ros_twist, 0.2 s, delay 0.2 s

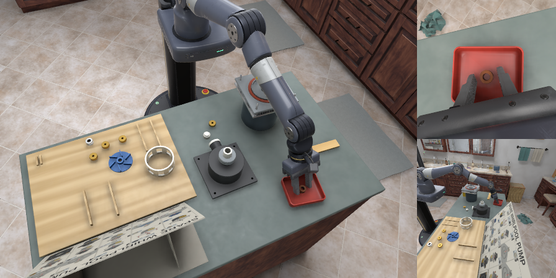R 825 138 872, 47 8 -88, 17 -98 0, 40. Base. Camera 1113 -318 1782, -51 21 -83, 33 94 3

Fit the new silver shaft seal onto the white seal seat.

twist: {linear: {x: -0.003, y: 0.000, z: 0.002}, angular: {x: 0.00, y: 0.00, z: 0.00}}
gripper: {position: 0.040}
cmd_vel: {linear: {x: 0.000, y: 0.000}, angular: {z: 0.00}}
